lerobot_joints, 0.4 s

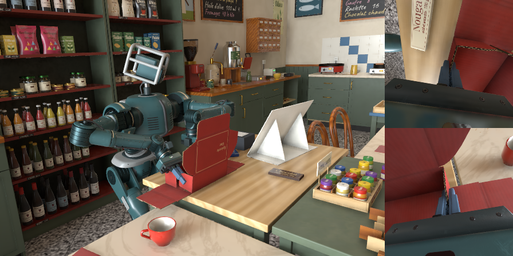R joints 102 60 -119 134 -154 68 -85, 482 -227 47, 80 -3 -60, -3 -100 0, 3. L joints 91 8 -86 98 -87 93 -2, 375 -47 56, -3 -1 -100, 100 -2 -3, 2. Torso joints 262. Base. Camera 1252 -1034 544, -64 73 -24, 75 65 -4
{"right_j1.pos": 102.2, "right_j2.pos": 60.5, "right_j3.pos": -118.8, "right_j4.pos": 134.0, "right_j5.pos": -154.4, "right_j6.pos": 68.1, "right_j7.pos": -85.0, "right_grip.pos": 3, "left_j1.pos": 91.1, "left_j2.pos": 8.4, "left_j3.pos": -86.3, "left_j4.pos": 97.9, "left_j5.pos": -86.8, "left_j6.pos": 93.2, "left_j7.pos": -1.7, "left_grip.pos": 2, "t1.pos": 261.7, "forward.pos": 0.0, "left.pos": 0.0, "turn_left.pos": 0.0}

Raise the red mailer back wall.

{"right_j1.pos": 104.6, "right_j2.pos": 59.5, "right_j3.pos": -117.6, "right_j4.pos": 132.3, "right_j5.pos": -147.3, "right_j6.pos": 67.4, "right_j7.pos": -88.2, "right_grip.pos": 5, "left_j1.pos": 91.3, "left_j2.pos": 8.2, "left_j3.pos": -86.6, "left_j4.pos": 97.8, "left_j5.pos": -87.3, "left_j6.pos": 93.2, "left_j7.pos": -1.3, "left_grip.pos": 0, "t1.pos": 260.9, "forward.pos": -0.2, "left.pos": 0.0, "turn_left.pos": 0.0}
